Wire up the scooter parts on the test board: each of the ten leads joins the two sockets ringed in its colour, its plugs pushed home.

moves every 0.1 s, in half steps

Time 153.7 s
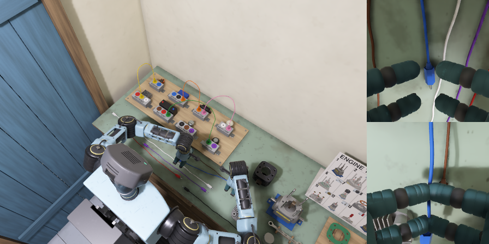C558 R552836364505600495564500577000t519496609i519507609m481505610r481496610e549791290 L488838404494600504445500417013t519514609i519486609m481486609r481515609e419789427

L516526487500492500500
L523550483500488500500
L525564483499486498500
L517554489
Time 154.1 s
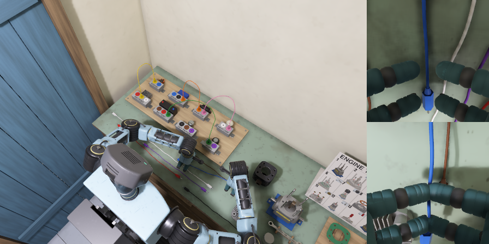C558 R552836364505600495563500577000t519496609i519507609m481505610r481496610e549791290 L492847402493600503451500413013t519514609i519486609m481486609r481515609e423792424

L506536495501494497500
L499518498
L497510499
L498504501500500500500
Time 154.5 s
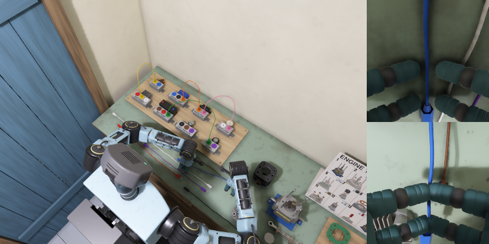C558 R552836364505600495563500577000t519496609i519507609m481505610r481496610e549791290 L493850401494600504452500412012t519514609i519486609m481486609r481515609e423794423

hold
hold
Lt500501500
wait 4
Li500499501
Lt500496501i500504501m500505500r500495500
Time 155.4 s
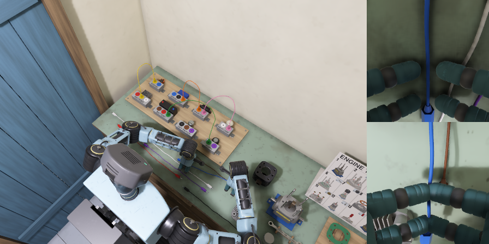C558 R552836364505600495563500577000t519496609i519507609m481505610r481496610e549791290 L493850401494600503452500412012t519514609i519486609m481486609r481515609e423794423

hold
Lt500495500i500505500m500505500r500495500
L497502499t500495500i500505500m500505500r500495500
Lt500495500i500505500m500505500r500495500
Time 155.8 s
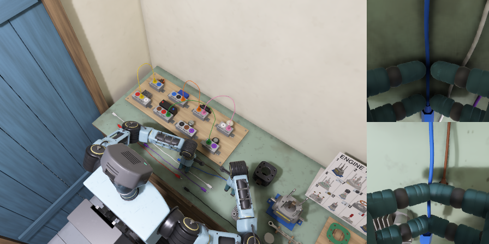C558 R552836364505600495564500577000t519496609i519507609m481505610r481496610e549791290 L493850401494600503452500412002t519509609i519491609m481491609r481509609e423794423

Lt500495500i500505500m500505500r500495500
Lt500496497i500506496m500507495r500493495
Lt500489490i500517484m500517483r500483483
Lt500484483i500523473m500524471r500476471
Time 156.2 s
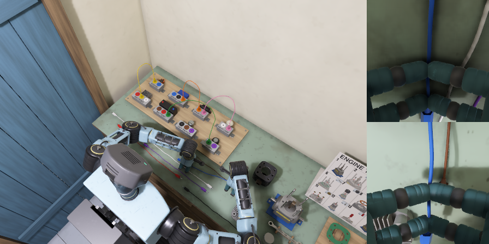C558 R552836364505600495564500577000t519496609i519507609m481505610r481496610e549791290 L493850401494600503452500412000t519506608i519494608m481494609r481506609e423794423

Lt500483482i500524471m500524470r500476470
R497492499 L497492499
R497472504 L499470503i500523472m500523472r500477471
R497446511503502501500e515474512 L502444508500500496500
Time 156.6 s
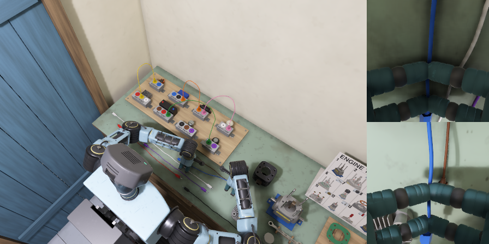C558 R552834364505600495564500577000t519497609i519507609m481505610r481496610e550791291 L493849401494600503452500412000t519505608i519495608m481496608r481505608e423794423

R492426524513506507500e519464510 L506418515501500479500
R490414537524512512500e517466507 L510404524499502464500
R488414551533516516500 L512400532494508449500
R487418561537518519500 L515402537489516440500
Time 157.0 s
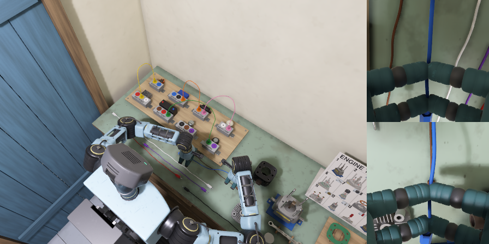C558 R551821370500600507568495573000t519497609i519507609m481505610r481496610e552785292 L495834405511599502451508413000t519505608i519495608m481496608r481505608e417790428

R487426570541520522500 L519404544484518436500
R485430575542520523500 L520408551479514434500e401486522
R486434582546522523500 L523410558475504434500
R485436587547524525500 L524410564471492436500
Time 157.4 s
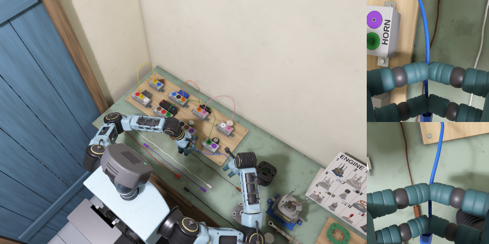C558 R548809383489594531577489563000t519497609i519507609m481505610r481496610e552786295 L500818413546588490449517416000t519505608i519495608m481496608r481505608e401788432

R485440592549524524500 L525416570471478441500
R485446592549524524500 L527422574473464449500
R486452586546522523500 L527432574477452456500
R486460582542520521500 L525440570482442462500
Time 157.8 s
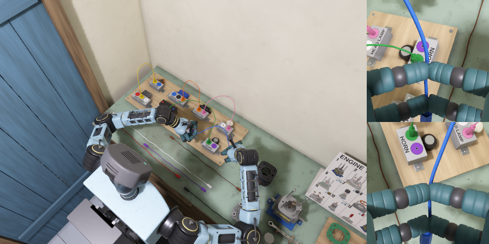C558 R546799399482580557587486547000t519497609i519507609m481505610r481496610e550790300 L505805425573567488470516406000t519505608i519495608m481496608r481505608e391789431

R487464574539520518500 L523448565487438466500
R489470569536518517500 L520454560491434471500
R489474565533516516500 L518460556494432476500
R491478561532516515500 L516464552498430479500
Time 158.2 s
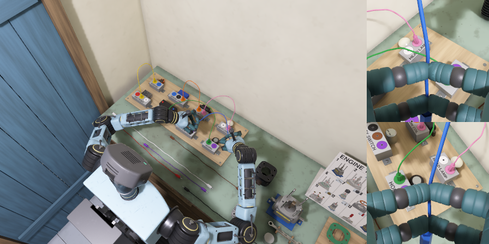C558 R544793412481564574593487535000t519497608i519507609m481505610r481496610e547794304 L509796436583554514509511401000t519505608i519495608m481496608r481505608e391792429

R489480557530514514500 L515468551502430478500
R489482556530514514500 L514470549505428479500
R490484555527514513500 L513472547508428480500
R490486555527514513500 L512476545510428481500e578528473
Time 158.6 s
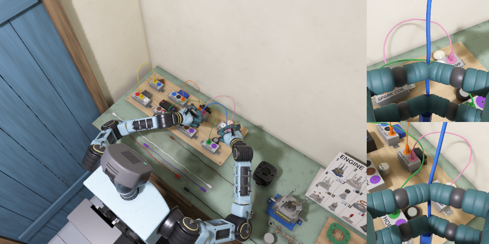C558 R543790422482551584596490526000t519497608i519507609m481505610r481496610e543798309 L511792445578546543544510411000t519505608i519495608m481495608r481505608e400798425

R490486555527514513500 L512478545513430482500
R490486555527512513500 L512478544515432481500
R489488553524512512500 L510480540515438481500
R490492550522512511500 L508482537515448481500
